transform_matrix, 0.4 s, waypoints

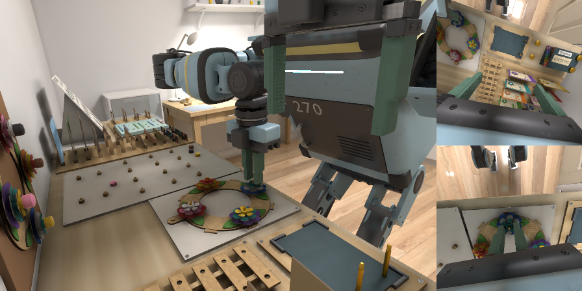R 374 19 41, 0 0 -100, -10 100 0, 19. L 490 263 240, 0 0 -100, 0 100 0, 110. Base. Camera 713 424 298, -50 -80 -33, -83 55 -7
right matrix: -0.995 -0.095 -0.001 0.374 -0.095 0.995 0.001 0.019 0.001 0.001 -1.000 0.041; gripper: 0.019
left matrix: -1.000 -0.001 0.000 0.490 -0.001 1.000 0.000 0.263 0.000 0.000 -1.000 0.240; gripper: 0.110
base: 0.000 0.000 0.000

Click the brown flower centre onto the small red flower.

right matrix: -1.000 -0.020 -0.006 0.361 -0.020 1.000 0.002 -0.136 0.006 0.003 -1.000 0.056; gripper: 0.027
left matrix: -1.000 -0.001 0.000 0.489 -0.001 1.000 0.000 0.263 0.000 0.000 -1.000 0.240
